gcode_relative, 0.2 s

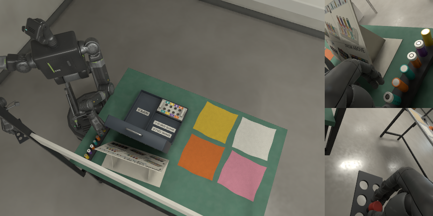R 332 -409 933, 0 0 -100, 100 0 0, 13, tips 15 24 125, 21 51 126, 4 53 125, -12 47 122, -28 49 109. L 493 107 902, 0 0 -100, -95 -32 0, 38, tips 15 -20 125, 24 -73 126, 6 -73 125, -10 -40 66, -21 -39 60. Base. Camera 1252 339 2564, -43 12 -90, 30 95 -1

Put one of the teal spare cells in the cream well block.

T1 G91 G1 X-0.3 Y-0.1 Z0.1 A0.0 B0.0 C0.0 S0.0
T2 G91 G1 X-0.6 Y0.0 Z-18.2 A0.3 B0.1 C0.0 S37.7
